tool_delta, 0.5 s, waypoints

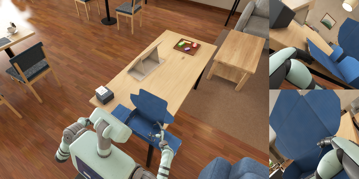R 127 1110 575, -82 0 57, 57 -10 82, 81, tips 23 -17 98, 18 101 97, 6 103 97. L -220 1188 689, 92 10 -39, -39 -4 -92, 75, tips 12 5 105, 18 -83 105, 4 -83 106. Base. Camera 1195, 0 76 65, 100 1 0

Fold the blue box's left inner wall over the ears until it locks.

R497499499500501499500t490497498i500500500m498499500 L549498507499488528501t499501499i500500501 B500500500
